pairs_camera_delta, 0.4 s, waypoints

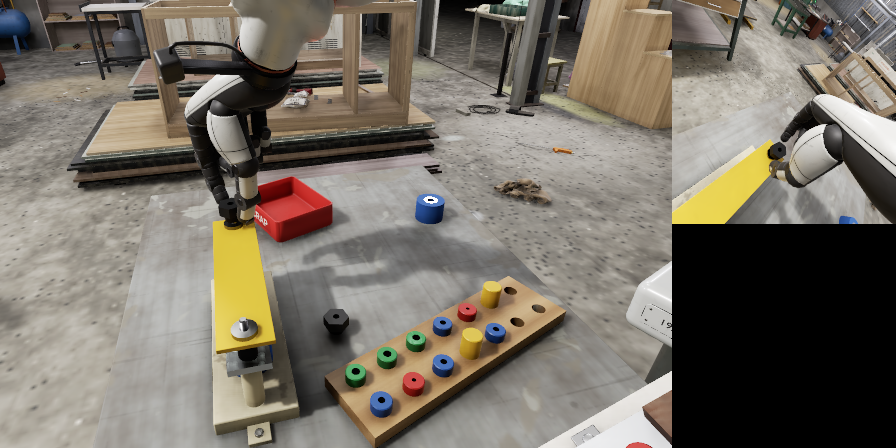R -138 -32 596, 2 86 51, -64 -38 67, 26, tips 22 34 177, 21 100 178, 9 62 105, -14 57 93, -31 55 85. Base. Camera 1284, -1 -86 -52

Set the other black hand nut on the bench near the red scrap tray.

position x=-2 y=+0 z=-1 rotation rx=+0.2 ry=-1.0 rz=+0.3 grip=-1 thumb thumb_x=-1 thumb_y=-1 thumb_z=+0 index index_x=-1 index_y=-1 index_z=-1 middle middle_x=+0 middle_y=+0 middle_z=+0 ring ring_x=+0 ring_y=+0 ring_z=+0 little little_x=+1 little_y=+1 little_z=-1 | base forward=+0 left=+0 turn_left=+0.0
